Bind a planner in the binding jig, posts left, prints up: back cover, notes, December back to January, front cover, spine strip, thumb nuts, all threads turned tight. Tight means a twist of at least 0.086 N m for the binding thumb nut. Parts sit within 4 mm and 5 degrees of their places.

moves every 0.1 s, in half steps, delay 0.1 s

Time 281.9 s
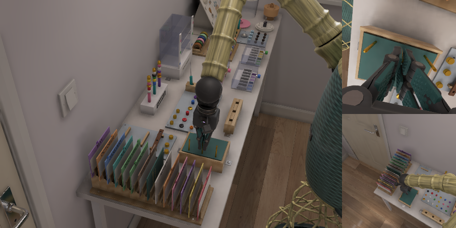C540 R532751509499600500406499533004e573616592

R500502498
R500502498
R500502498500500500500
R500504498
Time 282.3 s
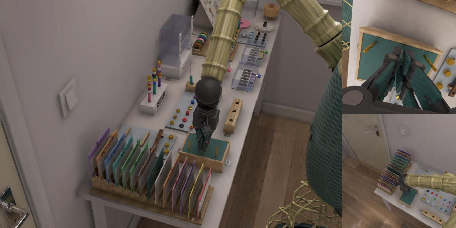C540 R532752509500600500406499533004e573617591

hold
hold
R500502500500500500514
hold
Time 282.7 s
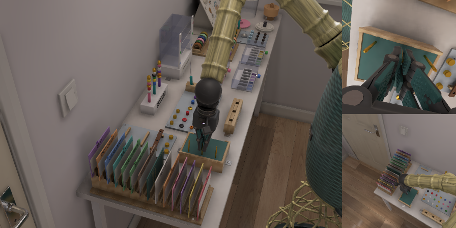C540 R532752509500600501406499533004e572617591

hold
hold
R500496500
R500482498
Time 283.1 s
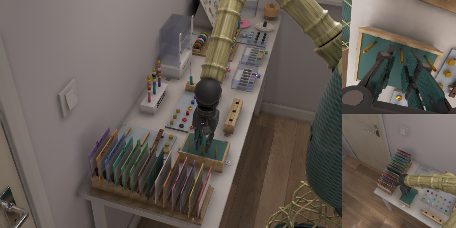C540 R532752509500600500406499533020e572617591

R500464498
R494444493e523484511
R482434482500500500503e520486506
R461442463e500492484
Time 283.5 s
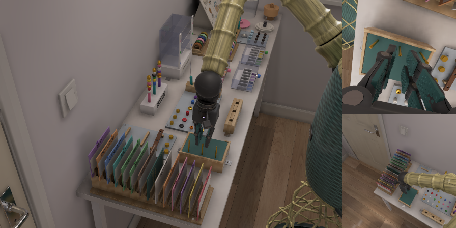C540 R531742507499600500406499533021e577613593

R441454445e478500464
R430464435
R428468434
R428474434
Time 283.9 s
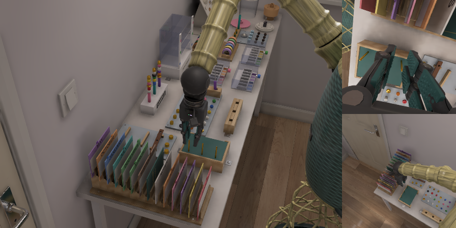C540 R517733495500600501406500533023e571614583

R428484434e457522446
R433492439
R446498450
R464498465
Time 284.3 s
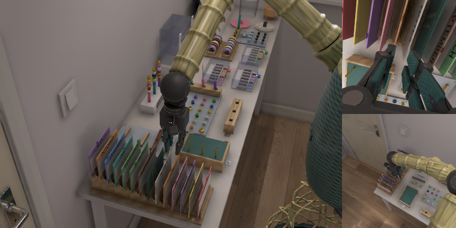C540 R503730482500600501406500533023e562618571

R479498480
R490500492
R498500498
hold
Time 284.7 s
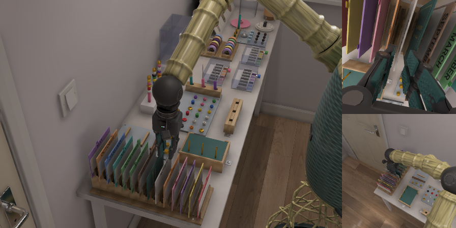C540 R500730479500600501406500533023e560619568

hold
R500514500498500500493
R500528500
R500538500e485520497
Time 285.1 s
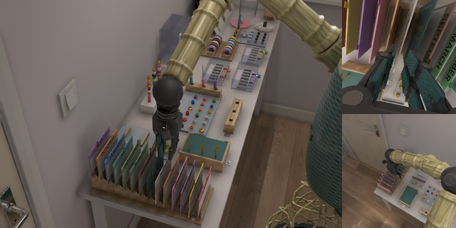C540 R500733479500600500406500533016e560620568

R502538498e485520497
R502532498
R500520500
hold
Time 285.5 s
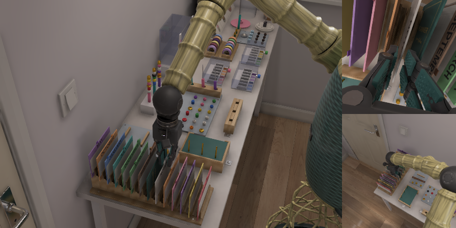C540 R500740479500600500406500533016e557624567

hold
R500498500500500500484
hold
hold
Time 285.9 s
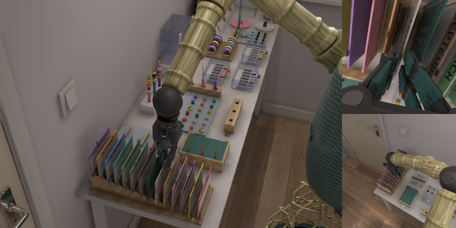C540 R500740479500600500406500533002e557624567

hold
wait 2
R502486500
R502468500
R500438500
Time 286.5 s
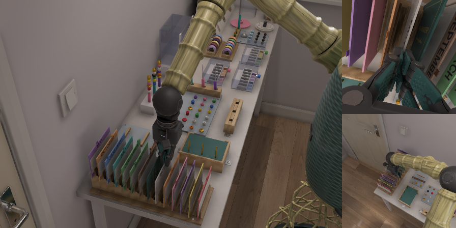C540 R500738479500600500406500533002e558622568

R500416500e528468514
R502402500500502500500e531466518
R504404501e531468518
R507418505495506497500
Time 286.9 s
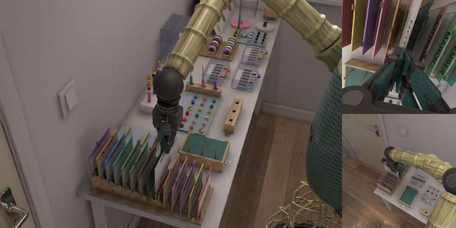C540 R500720479499600500406499534002e565615571

R512440510489510494500
R520466518482516492500
R526490527479520490500
R529504528477522489500
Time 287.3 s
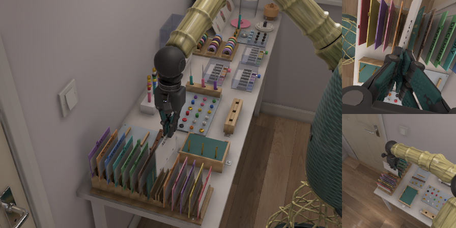C540 R504709482503599490410507542002e570614582

R531508528475524487500
R533508530474524485500
R534510532473524488500e524540589
R531510530473524488500e526544589
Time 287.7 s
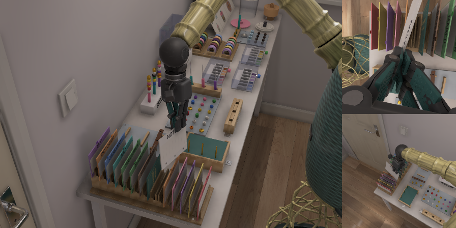C540 R510710488508595471420524555002e575620600

R531510530475524487500e530542581
R531510528475524487500
R533512528475524487500
R531512530475524487500
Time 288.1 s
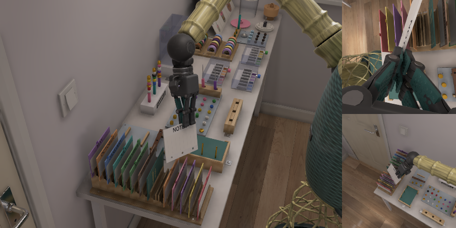C540 R517713495509587451433542562002e583629617

R531516530475524487500
R531518530475524487500
R531518530473524488500
R531520530473524488500
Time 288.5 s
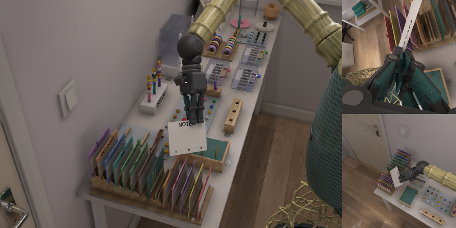C540 R524716501506575434450559563002e592639632

R531522530475524487500
R531524528475524487500
R531526528475524489500
R529528530475524489500
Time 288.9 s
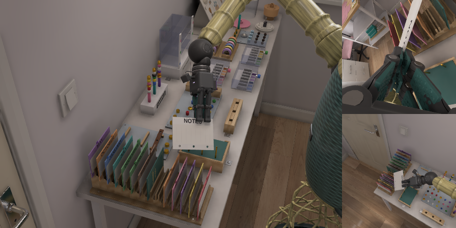C540 R531721508499561420467575558002e604653646

R530528532475524487500e562584558
R531530530475524487500
R531532530475524487500
R531532530475524487500
